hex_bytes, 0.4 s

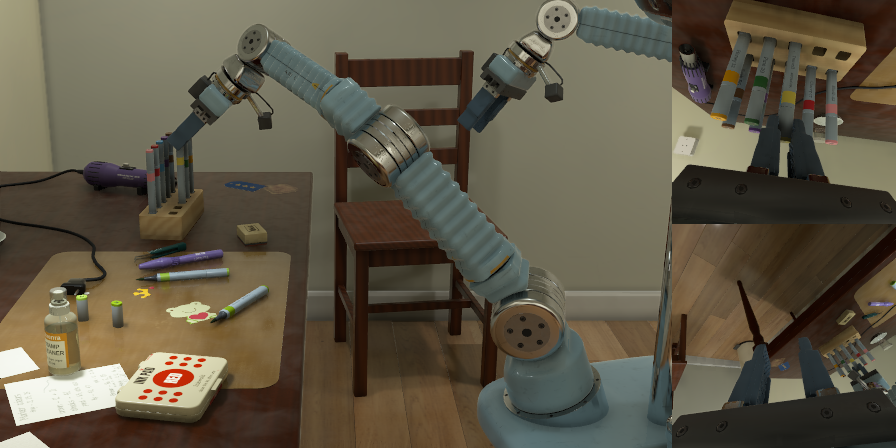R 238 358 1691, -58 81 11, -53 -26 -81, 34. L -276 396 1717, -70 71 8, -11 0 -99, 15. Camera 555, 0 31 95, 100 0 0

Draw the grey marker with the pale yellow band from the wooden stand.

6D8A3EA416516495A7A4271E89465183D82C7F1FFF
